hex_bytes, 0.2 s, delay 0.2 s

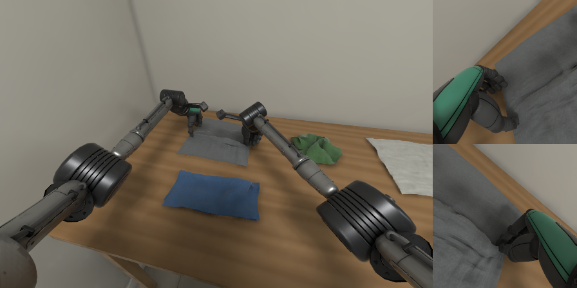R 118 462 545, 0 100 0, 28 -1 96, 0, tips 13 43 124, 22 49 125, 2 50 125, -13 47 122, -27 49 109. L -99 449 626, 0 100 1, -32 1 -95, 61, tips 15 -9 124, 21 -85 126, 4 -85 125, -12 -85 122, -27 -87 109. Base. Head 9 35. Camera 1337, -1 65 76, 100 1 0

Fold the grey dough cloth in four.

800800800800800800FFF8008008008008008008008008008008008008008008008007FD8118008008005F3800800800800800800800800800800800800800800800800800800800800
